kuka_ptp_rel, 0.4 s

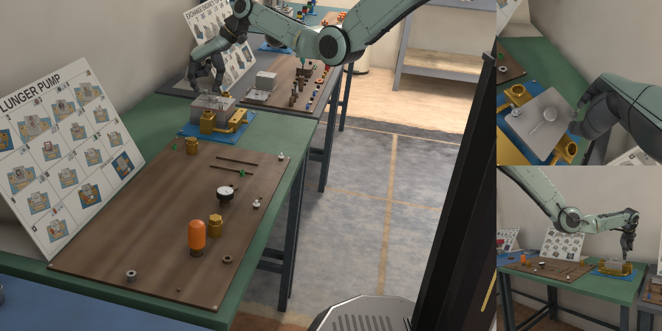R joints 46 35 64 25 -74 -47, 616 -423 896, -3 -1 -100, 100 -1 -3, 22, tips 19 28 148, 20 84 150, 8 53 81, -13 50 71. Torso joints 710. Base. Camera 496 1088 1458, -2 -88 -48, -100 -1 6

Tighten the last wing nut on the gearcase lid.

PTP_REL {A1 0.80, A2 -3.91, A3 6.31, A4 1.63, A5 -1.62, A6 0.25}
SET_middle({middle_x -0.5, middle_y -0.2, middle_z 3.5})
SET_ring({ring_x 0.1, ring_y -0.8, ring_z 4.8})
